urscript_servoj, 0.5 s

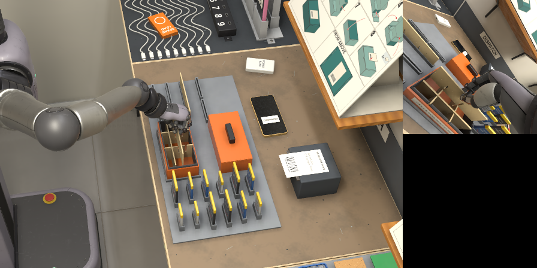R joints 144 54 29 128 60 47 -100, 482 -172 105, 7 -2 -100, 100 1 7, 0, tips 13 32 104, 20 44 105, 5 43 105, -8 34 48. Torso joints 697. Base. Camera 280 -1317 1433, 15 64 -76, 98 -19 3
servoj([2.5179, 0.9475, 0.5059, 2.2295, 1.0525, 0.8280, -1.7443])
rq_move(255)
set_thumb([0.013, 0.032, 0.104])
set_index([0.020, 0.044, 0.105])
set_middle([0.005, 0.043, 0.105])
set_ring([-0.008, 0.034, 0.048])
set_torso([0.697])
set_base([0.000, 0.000, 0.0000])

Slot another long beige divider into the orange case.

servoj([2.4747, 0.9443, 0.5012, 2.2329, 0.9868, 0.8205, -1.6951])
set_thumb([0.014, 0.042, 0.101])
set_index([0.019, 0.038, 0.103])
set_middle([0.005, 0.038, 0.103])
set_base([0.000, 0.000, 0.0001])
